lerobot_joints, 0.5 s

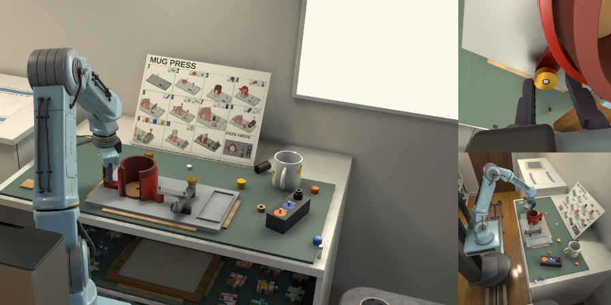R joints -28 25 -19 110 -4 55 41, 507 113 923, 0 0 -100, -78 -63 0, 35. Torso joints 442. Base. Camera -823 -572 1762, 86 22 -46, 27 -96 5
{"j1.pos": -28.5, "j2.pos": 24.7, "j3.pos": -18.6, "j4.pos": 109.6, "j5.pos": -4.1, "j6.pos": 55.0, "j7.pos": 40.8, "grip.pos": 49, "t1.pos": 442.4, "forward.pos": 0.0, "left.pos": 0.0, "turn_left.pos": 0.0}

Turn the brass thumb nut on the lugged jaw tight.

{"j1.pos": -36.7, "j2.pos": 26.4, "j3.pos": -31.3, "j4.pos": 109.9, "j5.pos": 3.0, "j6.pos": 56.3, "j7.pos": 79.6, "grip.pos": 27, "t1.pos": 442.4, "forward.pos": 0.0, "left.pos": 0.0, "turn_left.pos": 0.0}
